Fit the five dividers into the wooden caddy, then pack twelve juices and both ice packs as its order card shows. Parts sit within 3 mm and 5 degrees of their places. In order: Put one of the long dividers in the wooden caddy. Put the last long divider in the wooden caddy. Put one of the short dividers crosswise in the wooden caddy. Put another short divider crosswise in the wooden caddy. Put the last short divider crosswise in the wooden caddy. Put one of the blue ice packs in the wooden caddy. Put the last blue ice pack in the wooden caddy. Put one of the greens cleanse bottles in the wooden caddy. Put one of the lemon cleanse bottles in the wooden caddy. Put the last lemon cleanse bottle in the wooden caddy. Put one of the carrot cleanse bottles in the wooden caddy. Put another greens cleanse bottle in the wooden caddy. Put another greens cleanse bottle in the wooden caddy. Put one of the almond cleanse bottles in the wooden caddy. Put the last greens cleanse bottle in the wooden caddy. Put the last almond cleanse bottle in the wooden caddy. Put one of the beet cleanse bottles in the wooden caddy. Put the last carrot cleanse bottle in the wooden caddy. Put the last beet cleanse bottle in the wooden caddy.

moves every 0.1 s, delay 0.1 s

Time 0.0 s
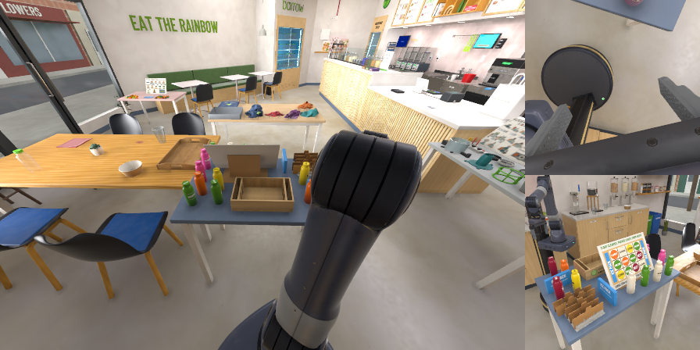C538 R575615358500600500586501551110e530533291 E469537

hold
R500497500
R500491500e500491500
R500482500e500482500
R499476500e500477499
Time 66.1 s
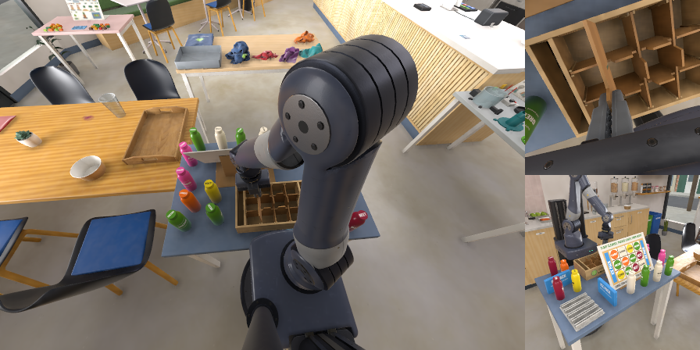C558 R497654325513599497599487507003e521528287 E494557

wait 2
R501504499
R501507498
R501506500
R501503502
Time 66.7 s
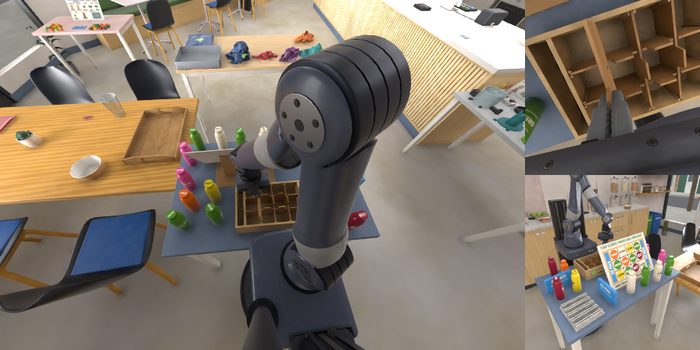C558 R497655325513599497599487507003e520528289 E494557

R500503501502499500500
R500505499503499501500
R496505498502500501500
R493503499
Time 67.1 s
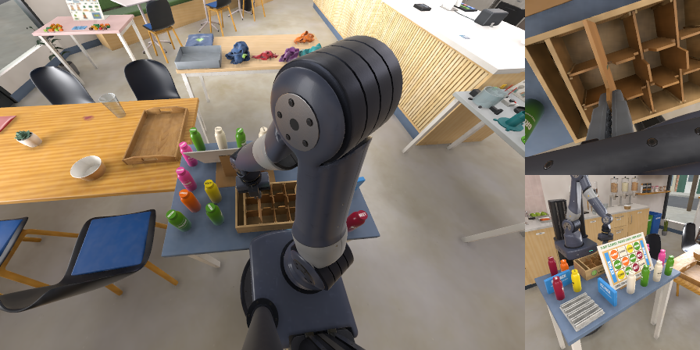C558 R497657325513599500599487507003e518529289 E494557

R496503499500500500500
R499503500
R503503500499500504500
R505502500500500507500
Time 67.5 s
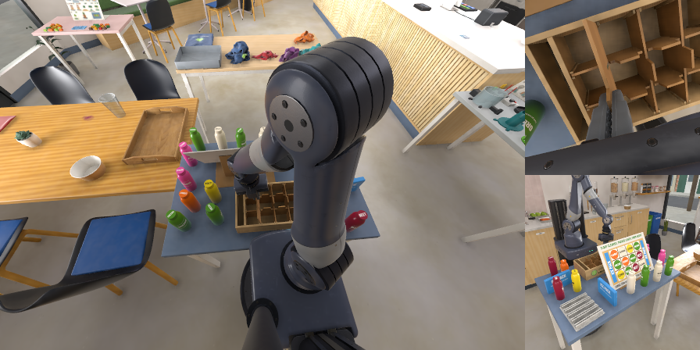C558 R496658324514599500599486507003e517529290 E494557

R505501500
hold
R501500500
hold
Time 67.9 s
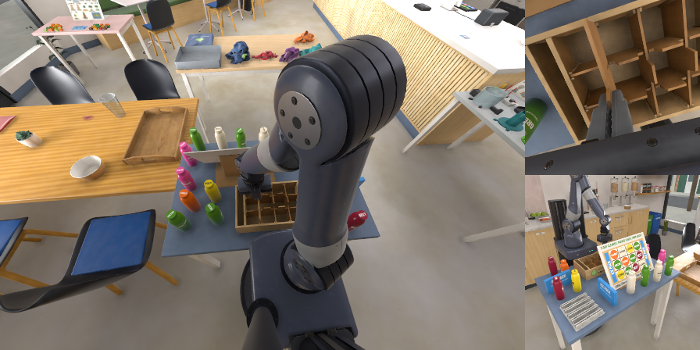C558 R497659325507600500599493507003e520529289 E494557

hold
R502502500499500502500
R503505500499500505500
R504508500500500505500
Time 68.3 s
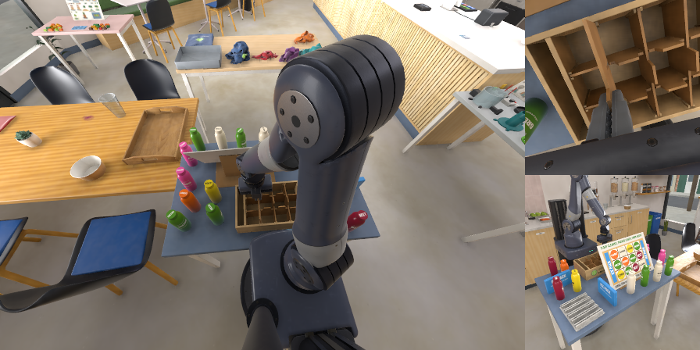C558 R497660325506600499600495508003e520529290 E494557

R504511500500500504500
R502517500
R501522500
R501522499
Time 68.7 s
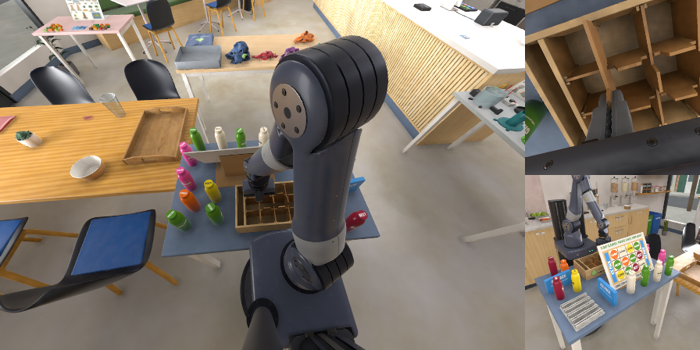C558 R498666325500600499600500508003e518530295 E494557

R501520499
R501514500
R501508500500500500521
R501503500
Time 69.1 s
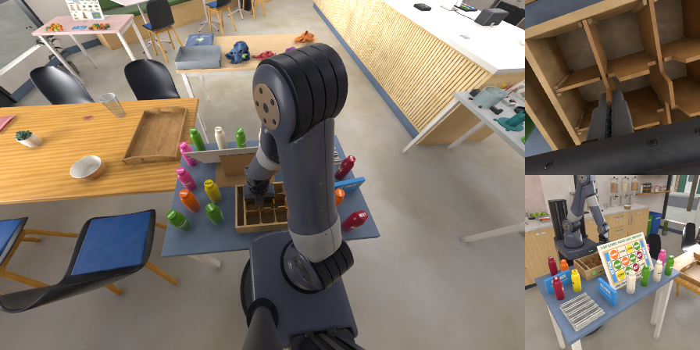C558 R498674325500600499600500508008e513535303 E494557

hold
hold
hold
hold
R501488500
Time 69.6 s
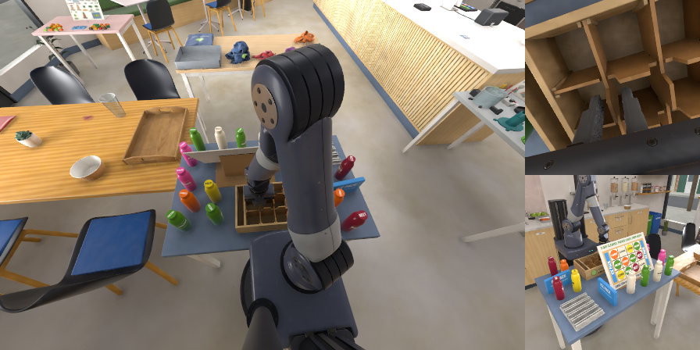C558 R498674325501600499600500508024e513535304 E494557

R501475500
R501461500
R500450500500500500514
R501445501
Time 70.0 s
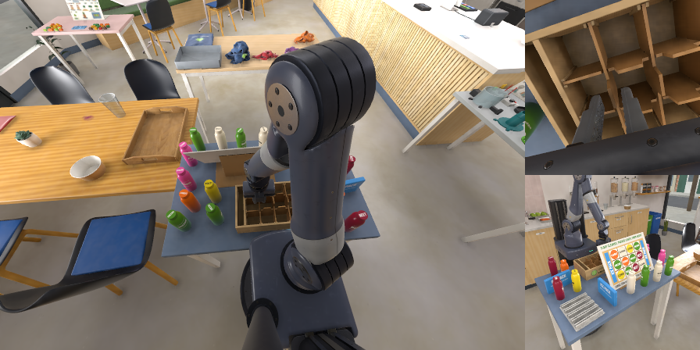C558 R498664325500600499600500508024e519530294 E494557

R502445503500499500500
R505447511500495500500
R508451521500492499500
R511457532500488499500
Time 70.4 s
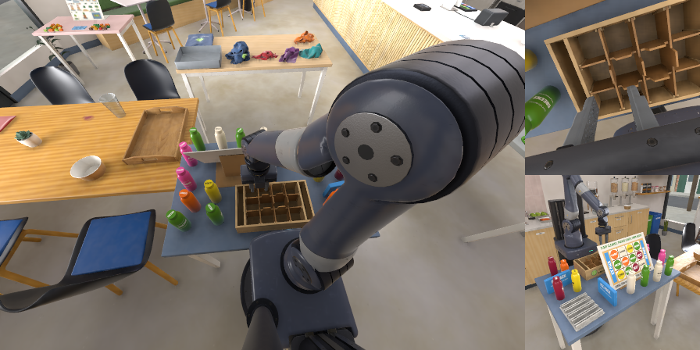C558 R499641327500600500599500511038e531525275 E494557

R513464539499485500500
R516470545499482500500
R517475547500481499500
R517480549501480499500
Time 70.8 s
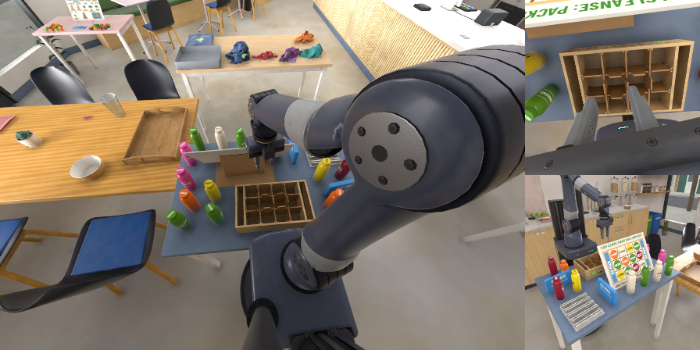C558 R504624343500600499595500532038e533525276 E494557

R518482550501480500500
R519483550500480500500
R518483550500480499500
R517484550500480499500
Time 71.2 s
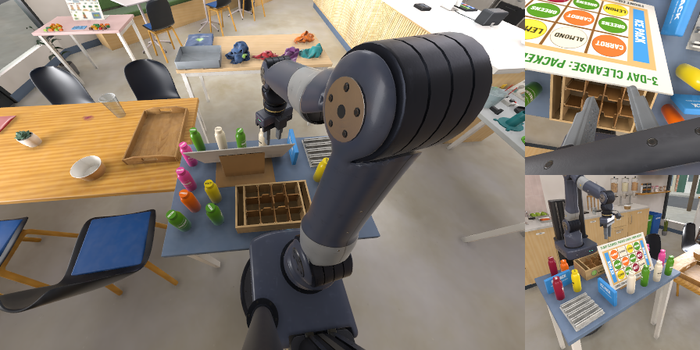C558 R512615366500600499579500562038e531528292 E494557

R518484550501480500500
R518484549501480500500
R518483549501480500500
R517483550500480500500
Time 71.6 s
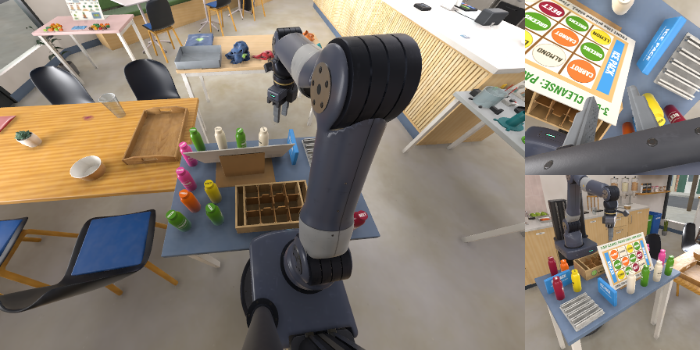C558 R519608386500600499560500580038e531533305 E494557

R517484547500481500500
R513488536501485500500
R509492523501490500500
R504495510501495500500
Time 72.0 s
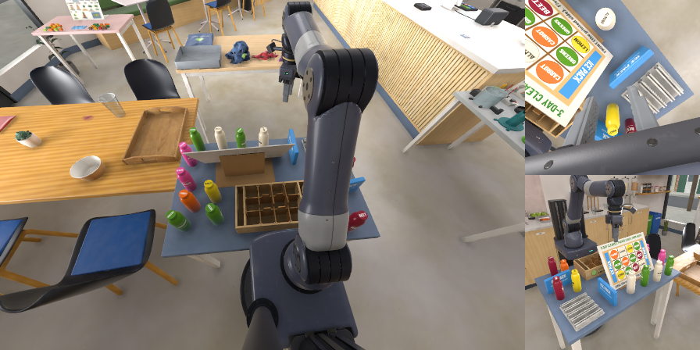C558 R525602405500600499536501593038e532543321 E494557

R501498502
hold
hold
hold
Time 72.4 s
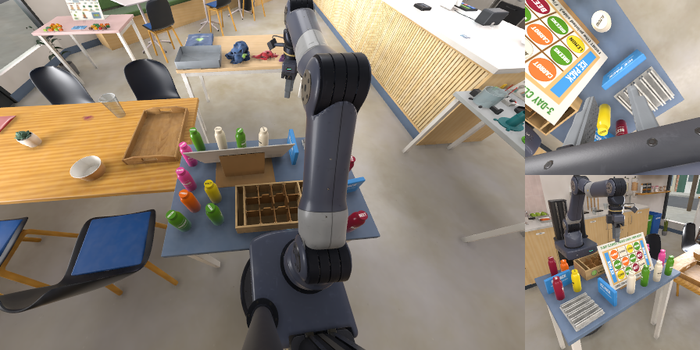C558 R526601408500600500532500595038e533545324 E494557

hold
hold
R500499498
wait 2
R501499499
hold
R502503498500502500500
R504511497500507500500
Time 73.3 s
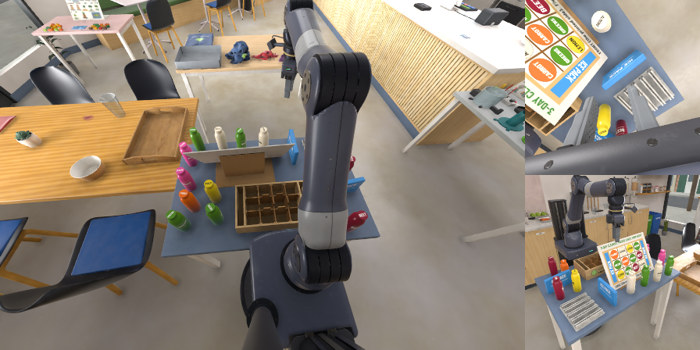C558 R526601408500600500532500595038e533545324 E494557

R507521497500513500500
R510530496500518500500
R512536495500522500500
R512537495500523500500
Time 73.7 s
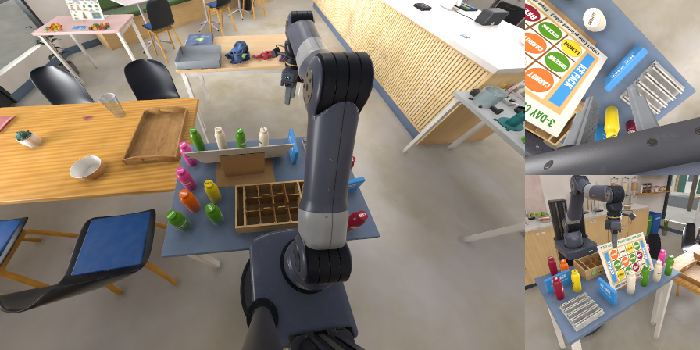C558 R529612407500600500552500586038e534544324 E494557

R511536495500522500500
R511537495500522500500
R512537495501522500500
R512537495501522500500
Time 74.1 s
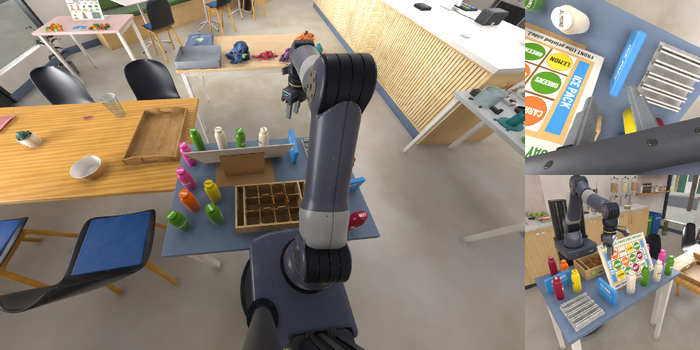C558 R534628405500600499577500563038e536546325 E494557

R512537494500523500500
R512537495500523500500
R512536495500522500500
R511536495500521500500
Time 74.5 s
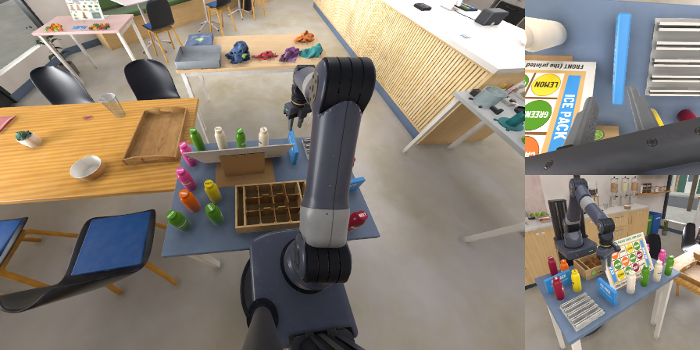C558 R538643404500600499593500537038e538548328 E494557

R509531496500518500500
R507523497501514500500
R505512498501509500500
R502504498
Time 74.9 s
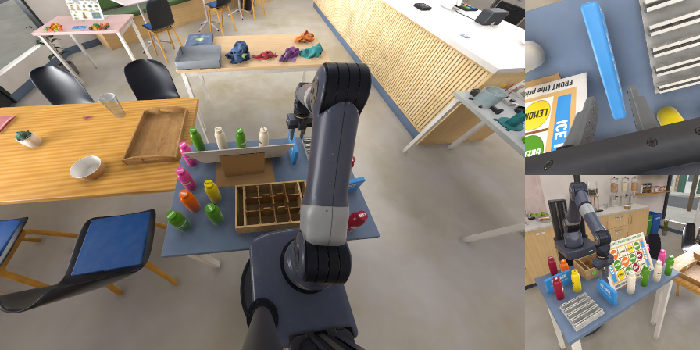C558 R542656403500600499599500511038e540552332 E494557

hold
hold
R498510502
R496521506
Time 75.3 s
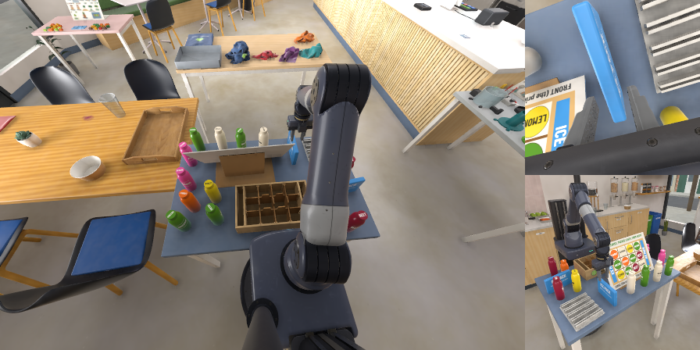C558 R543658403500600499600500508038e540553333 E494557

R496526510
R498524512
R500517510
R500510506
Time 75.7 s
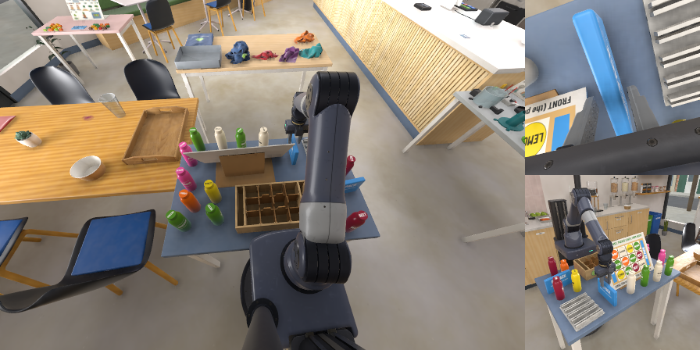C558 R541668407500600499600500508038e539560339 E494557

hold
R500501500
hold
hold
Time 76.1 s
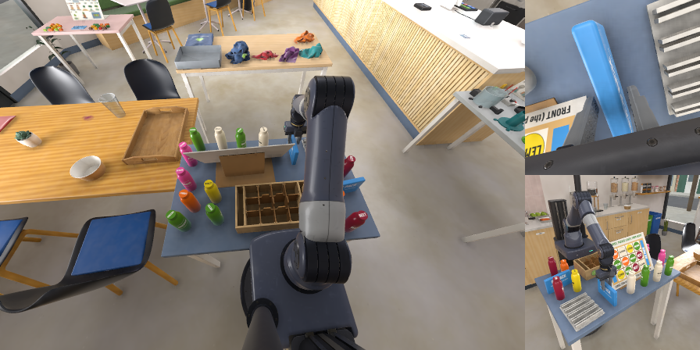C558 R541671409500600499600500508038e539563341 E494557

R501499499500500500462
hold
hold
hold
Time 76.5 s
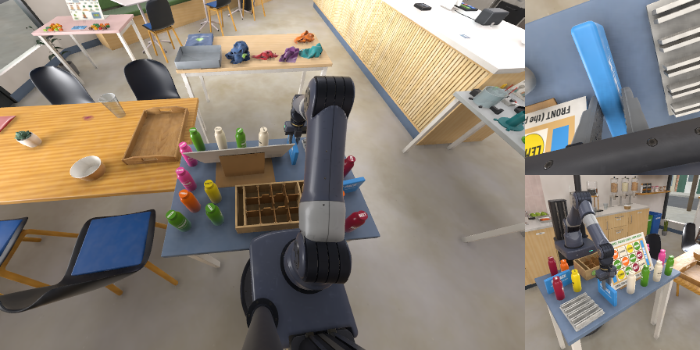C558 R541671409500600499600500508022e539563341 E494557

hold
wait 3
R500488499
R500476497
R501460493
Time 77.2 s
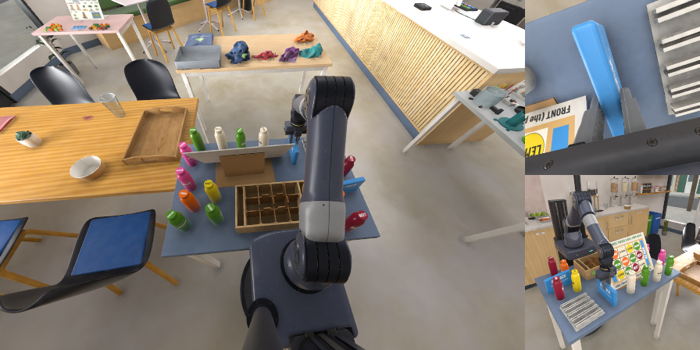C558 R541669408500600499600500508022e539562340 E494557

R501452485
R502454473
R503462462
R504471455
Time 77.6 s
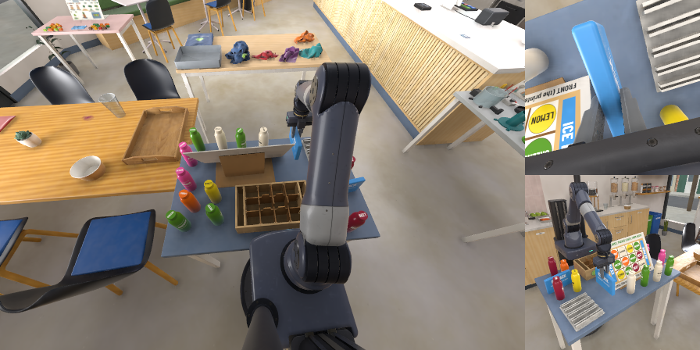C558 R541652402500600500600500508022e539550330 E494557

R504478451
R504484447
R504488446
R505490445
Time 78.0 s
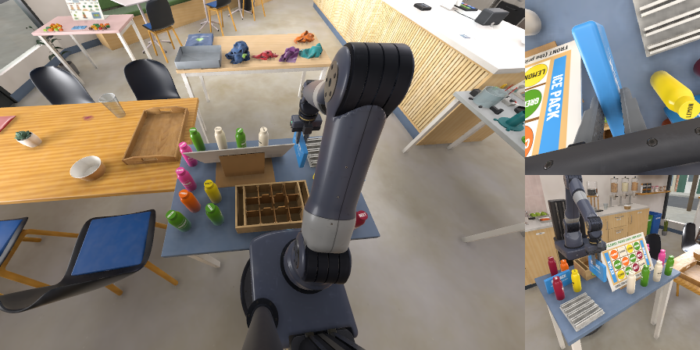C558 R543642382500600500600500508022e539536312 E494557

R505491445
R504492446
R504492446
R505493446
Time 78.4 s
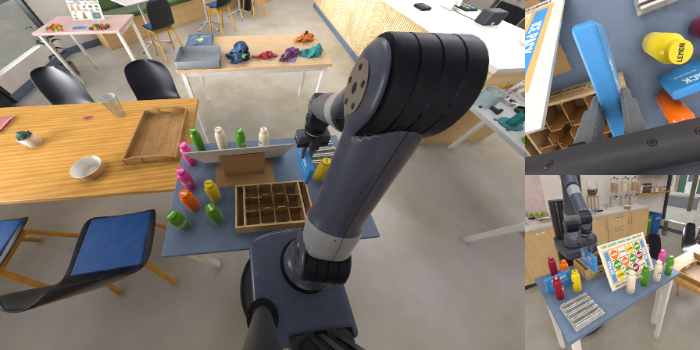C558 R545639358500600500600500508022e539528293 E494557

R505497447
R504508451
R503519458
R502522474
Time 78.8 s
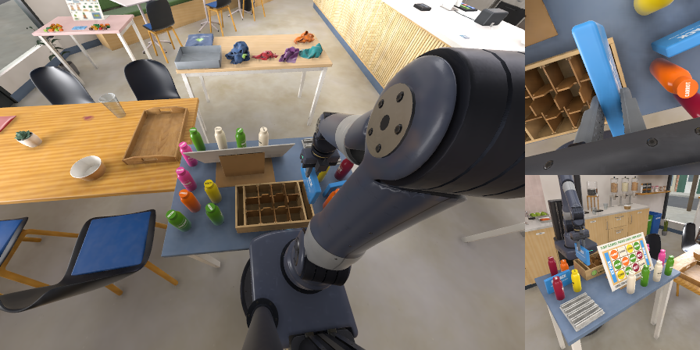C558 R547639336500600500600500508022e538524274 E494557

R501519489
R501510497
hold
R500499500
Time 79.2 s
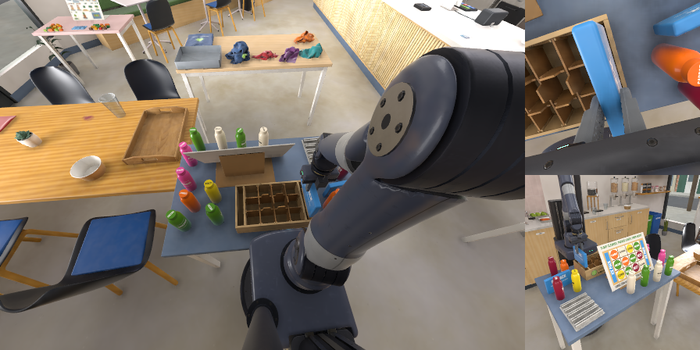C558 R548648329500600499600500508022e538524276 E494557

hold
R500500500
R500504500
R499510501499500500500
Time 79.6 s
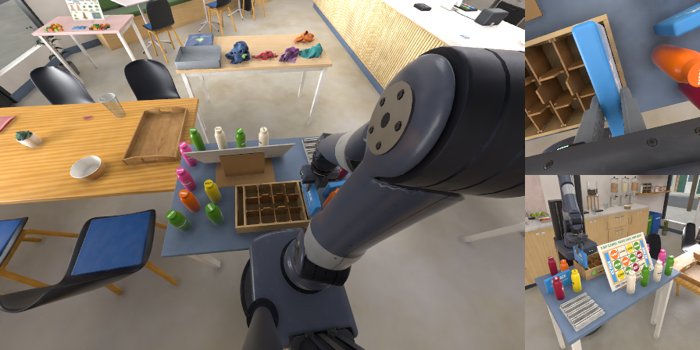C558 R547648329500600500600500508022e538525277 E494557

R499518501
R500525500
R500528499
R500528500
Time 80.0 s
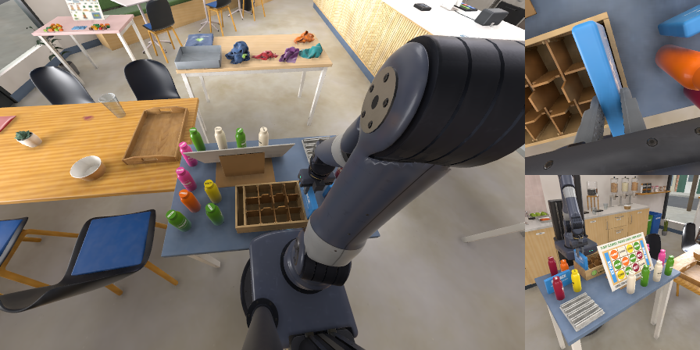C558 R547656329500600499600500508022e540526286 E494557

R500523499
R501519499
R501512500
R500508500500500500514
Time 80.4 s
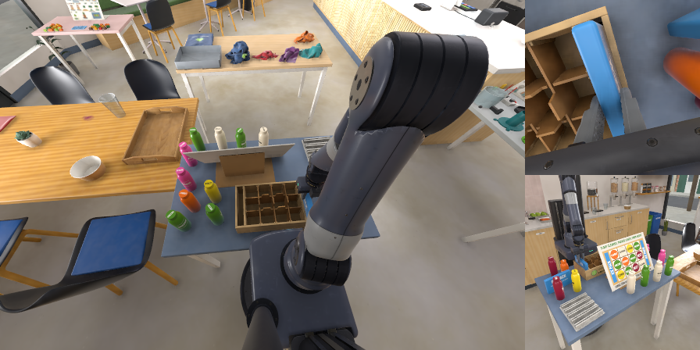C558 R547667329500600499600500508022e542530299 E494557

R500503500
hold
hold
hold
